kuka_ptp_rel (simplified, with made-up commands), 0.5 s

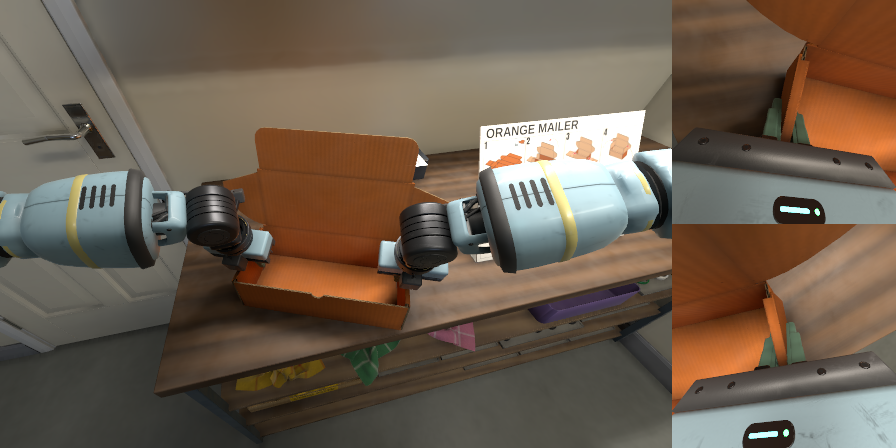R joints 131 25 -122 109 72 -63 97, 520 -122 861, 34 -5 -94, -13 -99 1, 9. L joints 117 42 -105 107 67 -66 65, 550 187 860, 34 -4 -94, -13 -99 0, 9. Torso joints 408. Base. Camera 195 3 1318, 72 3 -69, 4 -100 0

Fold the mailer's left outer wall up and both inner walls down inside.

R: PTP_REL {A1 1.09, A2 3.68, A3 0.88, A4 -5.12, A5 5.39, A6 4.66, A7 -21.16}
R: GRIP(0.0)
L: PTP_REL {A1 1.11, A2 -2.17, A3 1.74, A4 5.57, A5 -0.69, A6 -8.58, A7 17.15}
L: GRIP(0.0)
SET_torso({t1 3.4})
